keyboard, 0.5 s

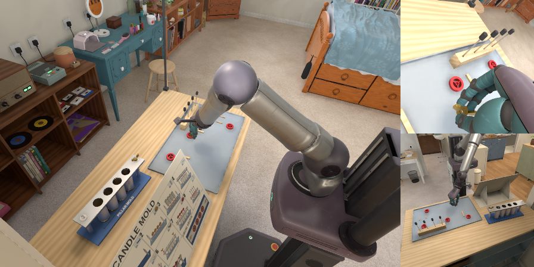R 31 769 779, 0 100 0, -16 0 99, 7, tips 15 36 125, 24 58 126, 6 59 125, -10 43 56, -22 41 51. Base. Camera 891, 5 70 72, 100 -8 0

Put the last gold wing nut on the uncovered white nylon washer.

> a72 r44 s86 q8 x7
